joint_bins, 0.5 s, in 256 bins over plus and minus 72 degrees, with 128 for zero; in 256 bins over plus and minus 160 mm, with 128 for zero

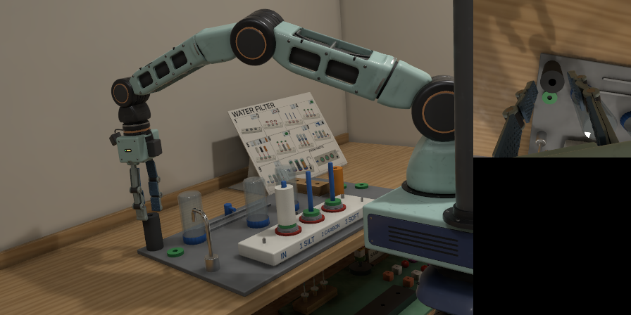R joints -28 59 -15 53 14 70 -9, 647 246 979, 0 0 -100, 41 -91 0, 56. Torso joints 418. Base. Camera -392 891 1353, 72 -66 -22, -69 -72 -11

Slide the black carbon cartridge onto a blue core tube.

128 131 129 130 128 123 128 103 128 128 128 128
